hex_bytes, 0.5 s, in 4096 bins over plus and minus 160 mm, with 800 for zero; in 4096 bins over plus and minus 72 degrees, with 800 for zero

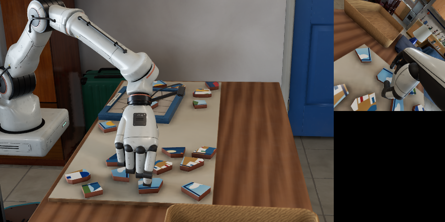R -69 654 1165, -1 100 1, -1 1 -100, 32, tips 23 30 158, 23 103 160, 9 62 106, -14 57 94, -31 55 85. Base. Camera 697, -1 37 93, 100 3 0

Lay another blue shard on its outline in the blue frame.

8008128097FD7FF7F7C44800800800800800800800800800800800800800800800800800800
